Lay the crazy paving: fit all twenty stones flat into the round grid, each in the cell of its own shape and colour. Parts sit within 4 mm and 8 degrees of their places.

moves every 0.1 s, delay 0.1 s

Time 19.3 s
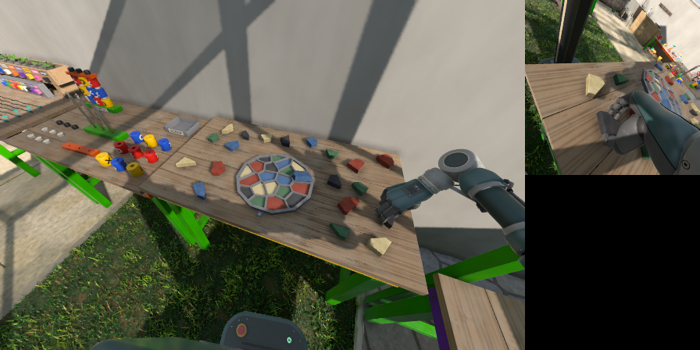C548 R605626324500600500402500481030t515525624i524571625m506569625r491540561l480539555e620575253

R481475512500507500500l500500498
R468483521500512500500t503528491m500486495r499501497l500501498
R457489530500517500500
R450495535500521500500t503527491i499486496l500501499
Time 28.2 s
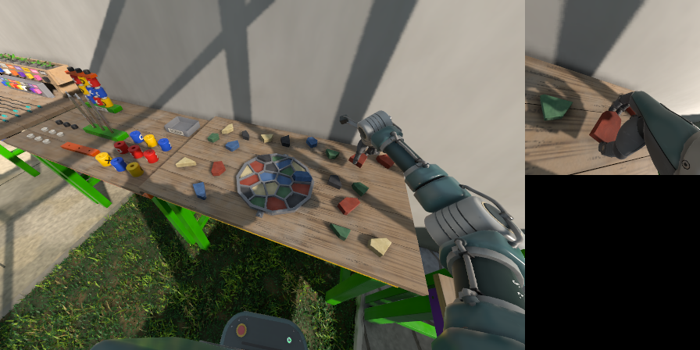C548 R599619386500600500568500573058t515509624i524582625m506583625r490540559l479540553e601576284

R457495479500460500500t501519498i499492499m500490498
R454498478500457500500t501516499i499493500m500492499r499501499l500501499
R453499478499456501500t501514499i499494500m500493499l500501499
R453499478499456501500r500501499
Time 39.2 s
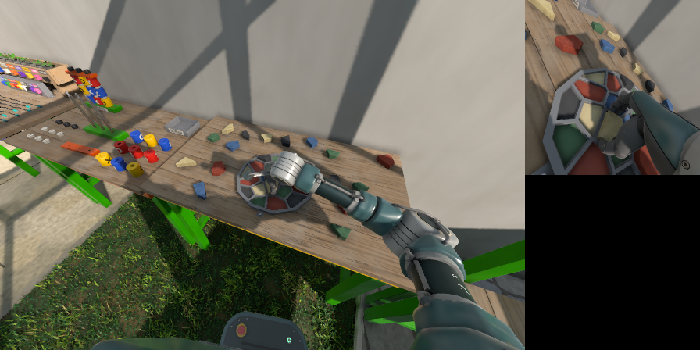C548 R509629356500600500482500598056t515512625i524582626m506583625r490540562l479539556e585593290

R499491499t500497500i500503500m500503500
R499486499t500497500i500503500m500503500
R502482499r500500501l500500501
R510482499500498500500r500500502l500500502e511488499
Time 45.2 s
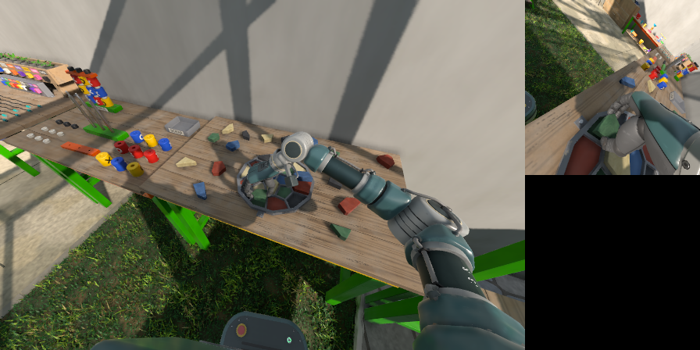C548 R498622341500600500400500505042t515518624i524575625m506577625r490543556l478542551e586586294

R498501499
R499499499500500500500
hold
R499500500
R499503500500501500500
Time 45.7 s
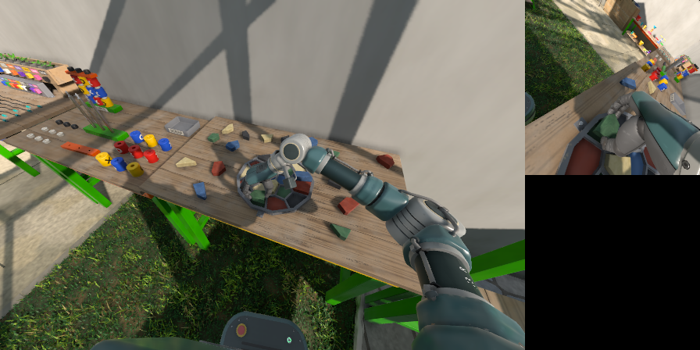C548 R497622341500600500400500505042t515518624i524575625m506577625r490543556l478542551e585586294

R500507499
R500509499500501500500
R499510499500501500500
R499510499
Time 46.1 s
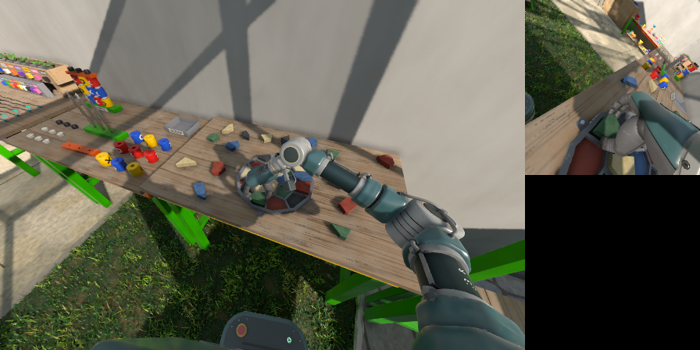C548 R497626341500600500400500506042t515518624i524575625m506577625r490543556l478542551e585588293

R499510499t501515498i499493499m500493499
R499507499t500505500i500497500m500498500
R499504499t500501500i499500500m500499500
Rt500501500i499500500m500499500
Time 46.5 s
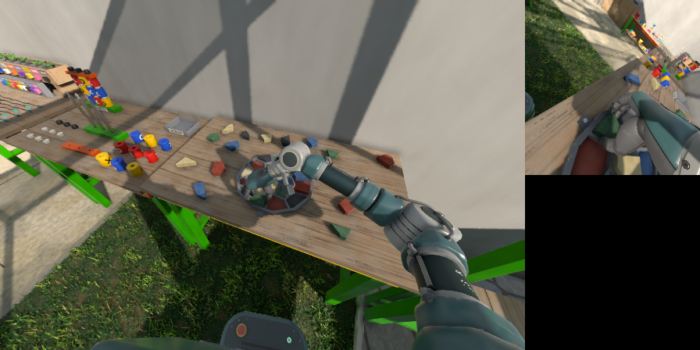C548 R497629341500600500400500506044t515517625i524576626m506577626r490543556l478542551e585589292

Ri500499500
Rm500499500
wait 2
Rt500503499m501499499
R500501500i499498499
Rt500504499m501498499
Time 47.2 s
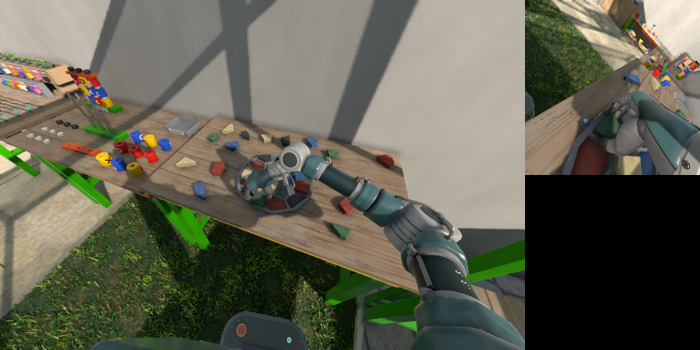C548 R497629341500600500400500506045t515517624i525576626m506578625r490543556l478542551e585589292

Rt501505500i499496500r500497510l501497509
Rt501511498i499493499m500494499r500497508l501497507
Rt501519496i499490498m499491498r500499503l500499503
Rt501521496i498489498m499490498r500500497l500500498
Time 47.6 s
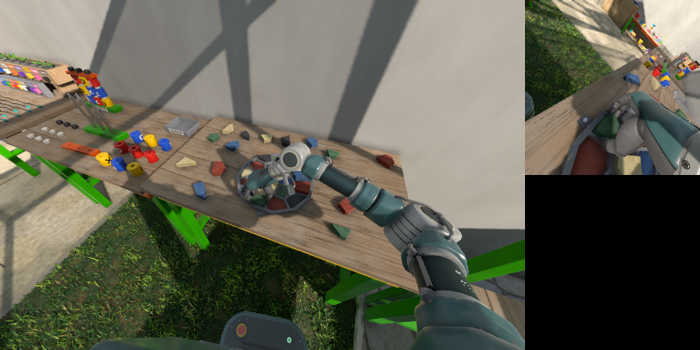C548 R498629341500600500400500506043t515518624i524575625m506577625r490540564l479539558e585590292

Rt501510499i499495500m500495499r500500499l500500499
R499500499500500499500t500499500i500501500m501501500r500500502l500500501
R499498499t500498500i500502500m501502500r500500502
R499494499t500498500i500502500m501502500
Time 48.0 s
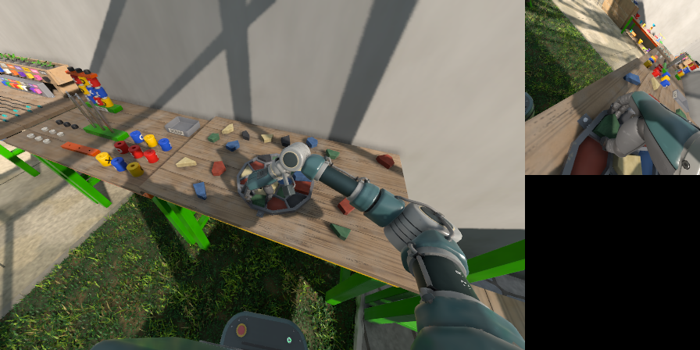C548 R498629341500600500400500506045t515517624i524576625m506578625r490540563l478539557e585589292

R499488499t500498500i500502500m500502500
R500482499t500497500i500503500m500503500
R505481497500497500500i500504500m500502500r500500501l501500501
R513483493500493500500r500500502
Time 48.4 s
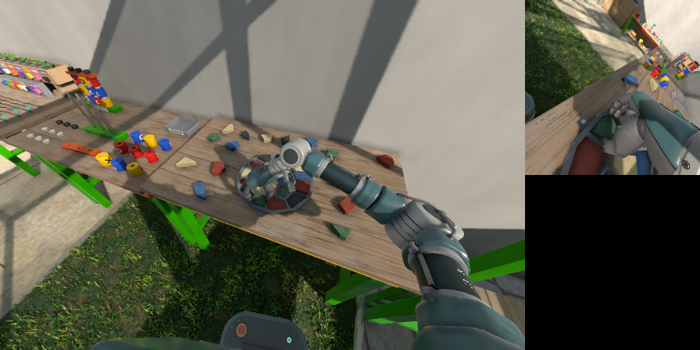C548 R498624341500600500400500506051t515514624i524579625m506581625r490540563l478539557e586587293

R528488487500488500500t500502500i499499500r500500503l500500502
R543493480500481500500t501510500i499494500m500496500r500500501l500500501
R554498475500476500500t500502500i499498500m500498500r500500501l500500501
R560500472499473500500t500505500i500497500m500497500e531492475
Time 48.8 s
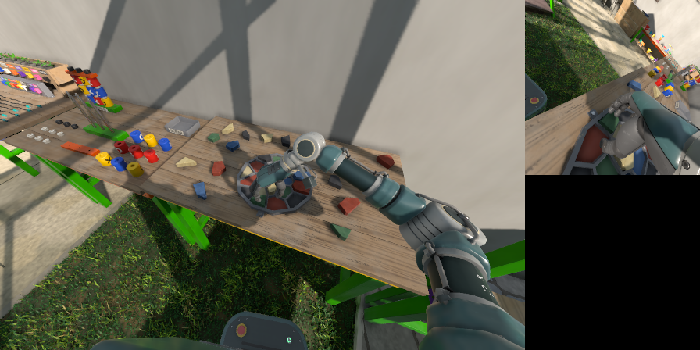C548 R512620335500600500401500485045t515519624i524577625m506579625r490540566l479539559e596585286

R563500471499472500500t500497500i501500500
R564500470499472500500t500498500i500499500
R563501470499472499500
R562501471499472499500
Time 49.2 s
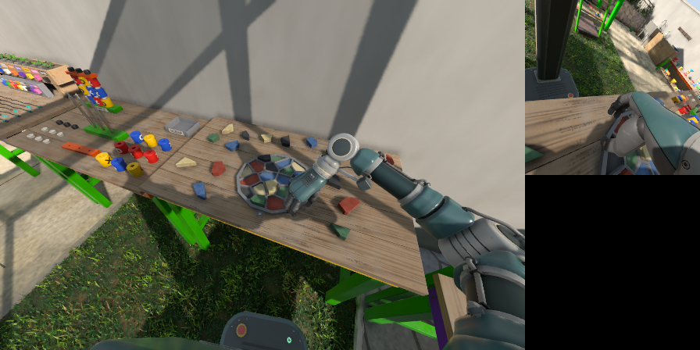C548 R538620323499600500415500448045t515517624i524577625m506578625r490540566l479539559e607581275

R557505474499474499500
R549510477499478500500e516492478
R536513483499484500500
R521512490500490499500
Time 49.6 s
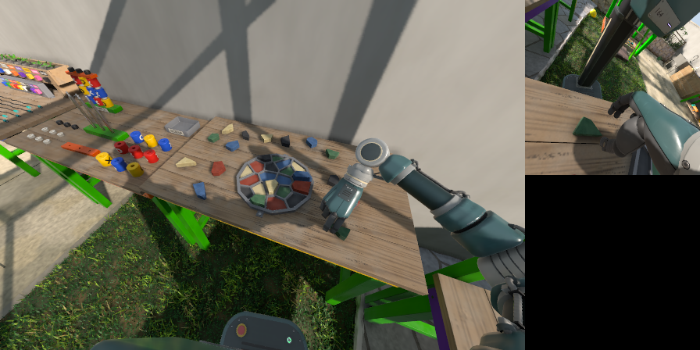C548 R561623314499600500437500422046t515517624i524577625m506578625r490540566l479539559e614578266

R508509495
hold
hold
hold
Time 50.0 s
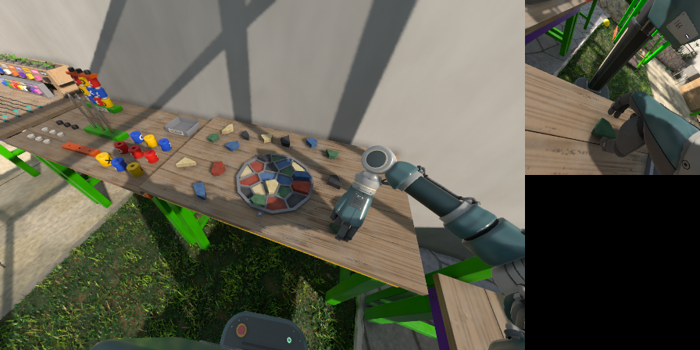C548 R565626312500600500442500419046t515517624i523577625m506578625r490540566l479539559e615579265

R499497499
R499494499
R499491499
R499489500
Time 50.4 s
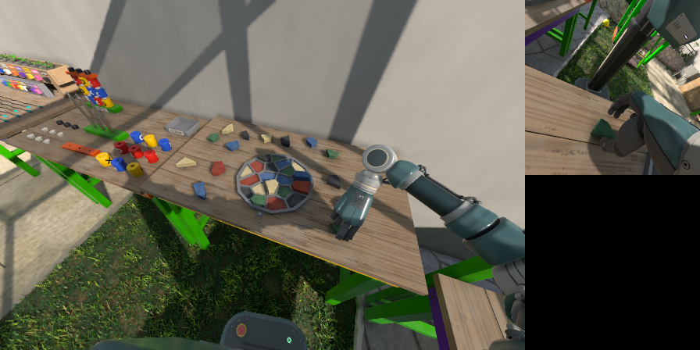C548 R565624312500600500442500419046t515517624i523577625m506578625r490540566l479539559e615578265

R499490500500499500500
R499493499e501492503
R499502498500498500500e502491502
R500509499500498500500e501495501
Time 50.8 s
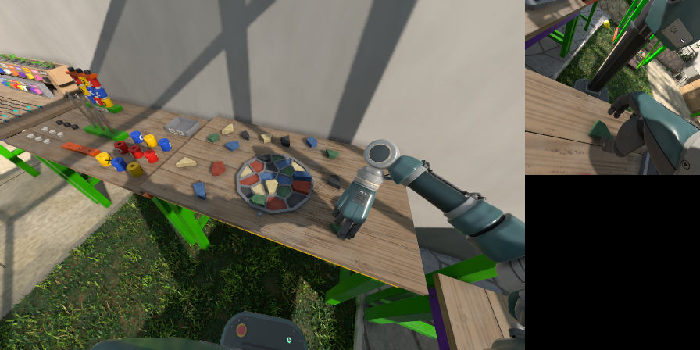C548 R565621312500600500443500418046t515517624i523577625m506578625r490540566l479539559e615575266

R500512499e499502500
R499510499500499500500
R498506499
hold
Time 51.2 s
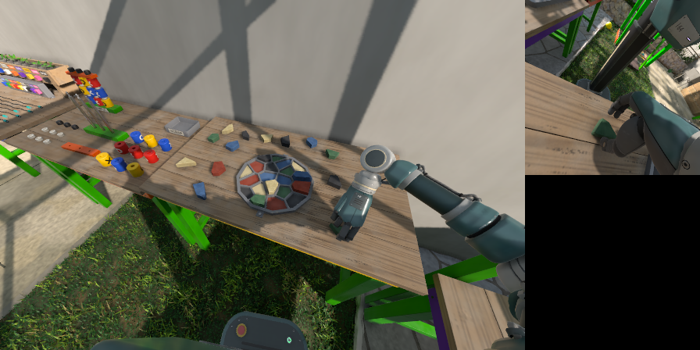C548 R565626312500600500445500417046t515517624i523577625m506578625r490540566l479539559e615576266

R499500499
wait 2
R499503499
R499507499t500502500i500499500m500498500
R499510499500501500500t500505500i500497500
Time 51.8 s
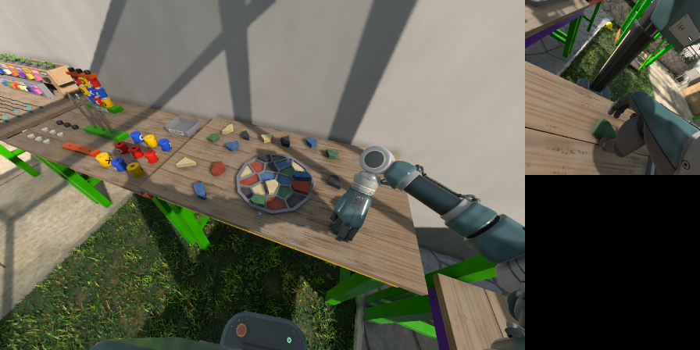C548 R565627312500600500445500417046t515517624i523577625m506578625r490540566l479539559e615577265

R499510499t500502500i500498500
R499507499t500504500i500498500m500498500
R499505499t501511498i500494499m500494499r500500498l500500498
R499503499t500504500i500495500m500496500r499500500l500500501
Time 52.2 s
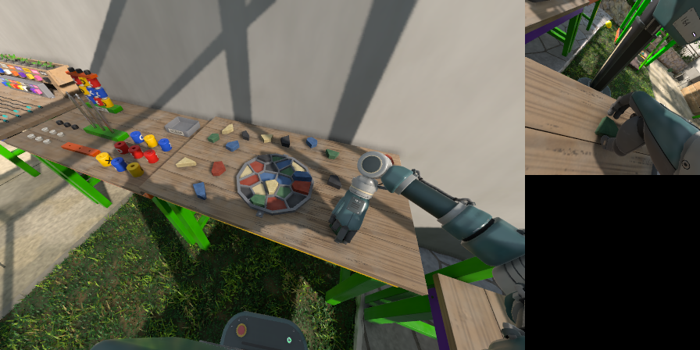C548 R565631312500600500444500417038t515521624i523574625m506575625r490540566l479539559e615578265

Rt500498500i500495500m500496500r500500501l500500501
Ri500501500m500496501r500500501
hold
R500500500t500501500i500499500m500501500
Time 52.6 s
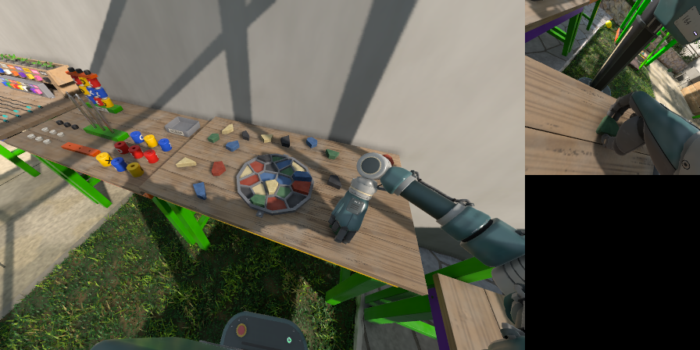C548 R565631312500600500444500417033t515521624i524571625m506569625r490540566l478539560e615578265

Rt501513498i499492499m500496498r500500498l501500499
R499499499t501518496i499490498m500493497r500500497l501500497
R498495499t501513497i499493498m500494498r500500497
R499489499t501514497i499491498m500494498r500500497l501500497
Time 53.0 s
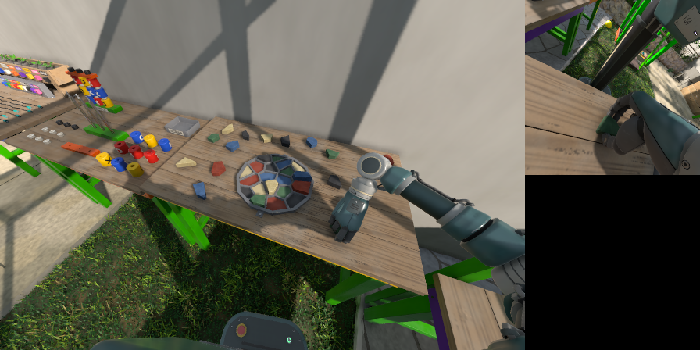C548 R565631312500600500444500417029t515525624i523569625m506568625r490540564l479539558e615578265

R499482500t502517495i499490497m499492497r500500497
R498477502500501500500t502519495i499489497r500500497l500500498
R494474508500507499500t502522494i499488497m500491497r500500497l500500498
R489476516500513500500t503525492i498486496m500489496l500500498
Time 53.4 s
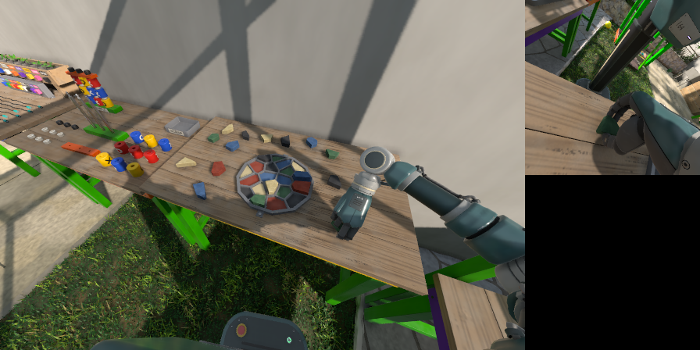C548 R565624312500600500443500418028t515525624i524569625m506567624r490540560l479539555e615576266

R482483529500523500500t503528491i498485496m500488496r500501497l500501498
R476490541500532500500l500501498e490499518
R473496548500538499500t503529490i498483495m499487495e488500520
R471498551501540499500r499501499l500501499e488502518
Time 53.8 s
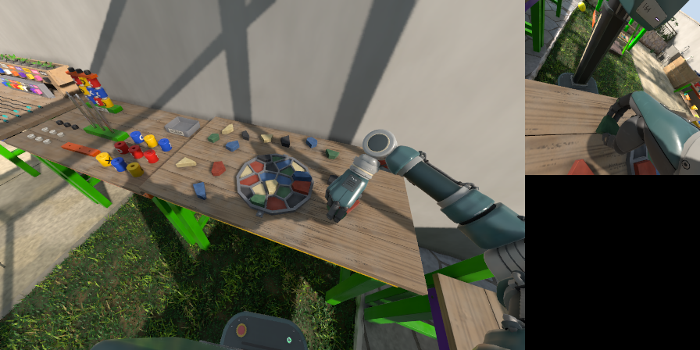C548 R557617326500600499417500444027t515526624i524568625m506567625r490541557l479540552e611575273

R470500551501541500500e487504517
R470499552501541500500e486503517
R470500552501541500500t503527491m500488496r500501499l500501499e485501518
R469500552502542499500
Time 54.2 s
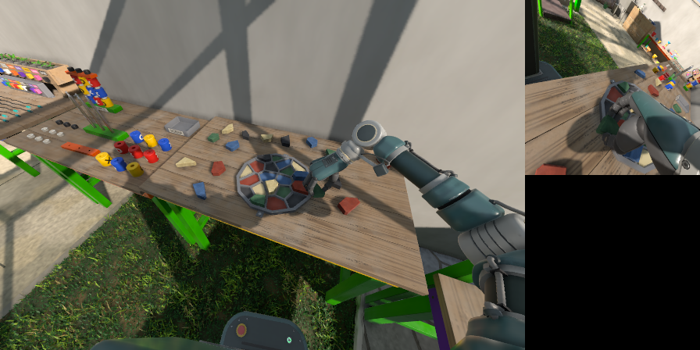C548 R545617348500600498400500499027t515526624i523568625m505566624r490542557l478541551e605576281

R470500552502542499500t503525492i498484496m500489496r500502499
R470499552502542499500i498485496
R470500552501541500500t502523492i499486496m500490496
R469500552502541500500t502522493m501491496
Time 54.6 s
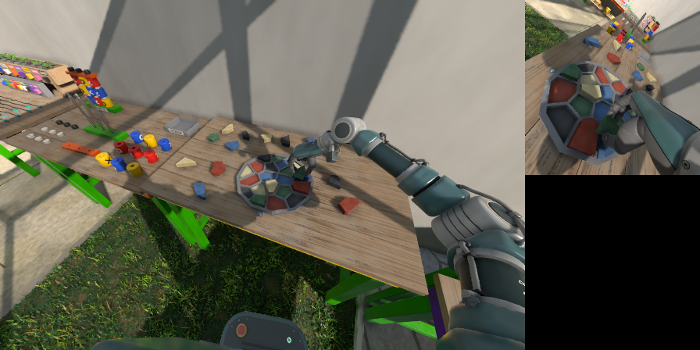C548 R533617369500600498417501556027t515525624i523568625m505566625r490543556l478542551e595575291

R470502552502541499500t502521494i499487497m501491497
R471504551502540499500
R474508544502535499500e452494528
R479509535502529499500
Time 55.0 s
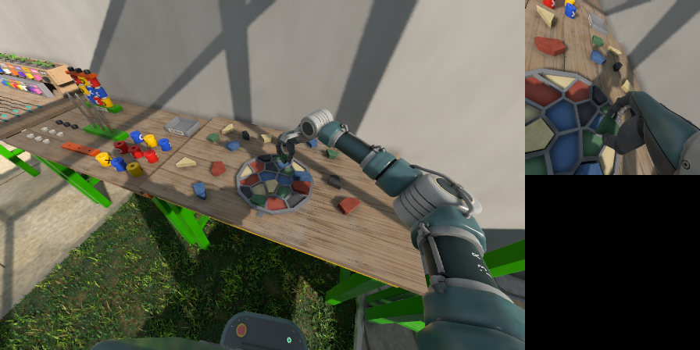C548 R521619390499600499460501592027t515525624i524568626m507567625r490543556l478542551e577572303

R487508522501519499500t502520494i498488496m499492497
R493506511501510499500i498489497
R498504504501504499500t502519495
Rt503522494i498487497m500491497
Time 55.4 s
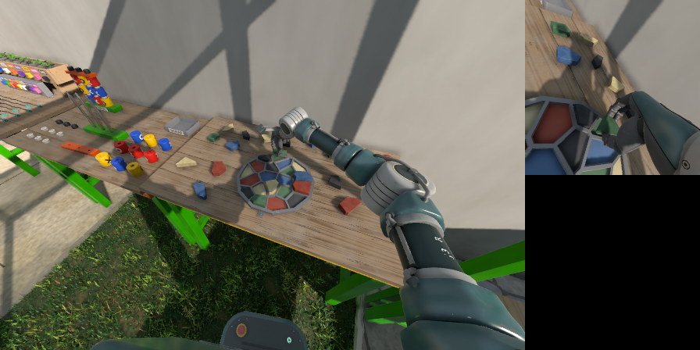C548 R516622399500600499483501599027t515525624i524568625m506567625r490543556l478542551e568572306

Rt503523493i498487496
hold
Rt503522493
hold
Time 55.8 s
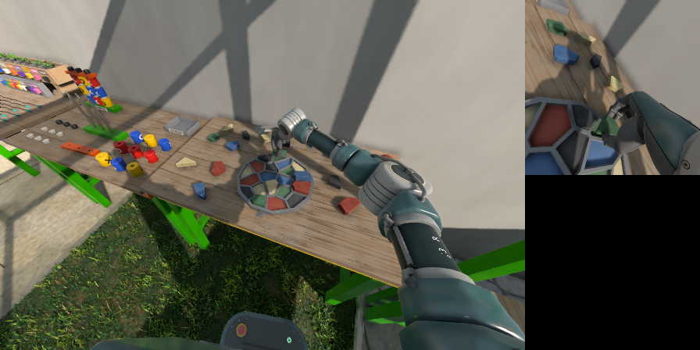C548 R517622399500600500484500599027t515525624i524568625m506567625r490543556l478542551e568572306

R498499499
hold
hold
hold
R500502498
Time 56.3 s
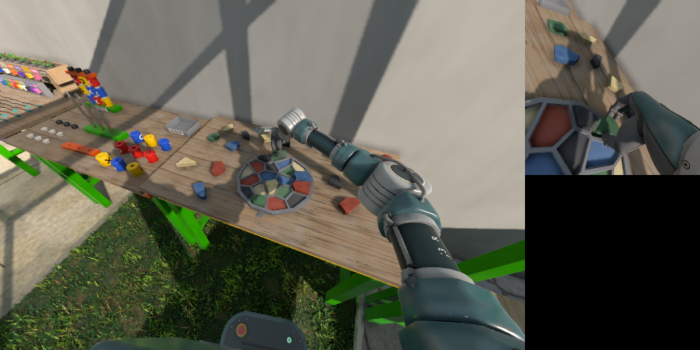C548 R516622399500600500484500599027t515525624i524568625m506567625r490543556l478542551e568572306

R500506499501501500500
R500510499
R499511499500501500500
R499511498
